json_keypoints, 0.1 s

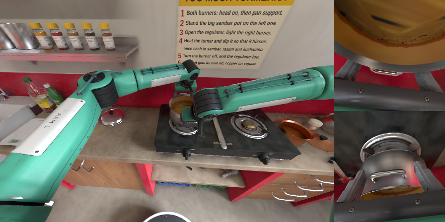R 507 -122 990, 50 1 -86, -4 100 -1, 85. L 726 -112 986, 39 2 -92, -5 100 0, 85. Base. Head -1 40. Camera 141 -3 1364, 76 -1 -65, -2 -100 0
{"right": {"points": [446.2, -123.5, 1093.2, 508.7, -174.7, 990.2, 504.8, -70.1, 989.0]}, "left": {"points": [679.3, -113.9, 1096.5, 723.8, -59.0, 986.1, 729.1, -164.3, 986.2]}, "base": [0.0, 0.0, 0.000], "head": [-0.018, 0.698]}

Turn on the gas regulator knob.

{"right": {"points": [446.2, -123.8, 1093.3, 508.7, -175.0, 990.3, 504.7, -70.4, 989.1]}, "left": {"points": [679.5, -113.8, 1096.3, 723.9, -58.9, 985.8, 729.2, -164.3, 986.0]}, "base": [-0.1, 0.2, 0.000]}
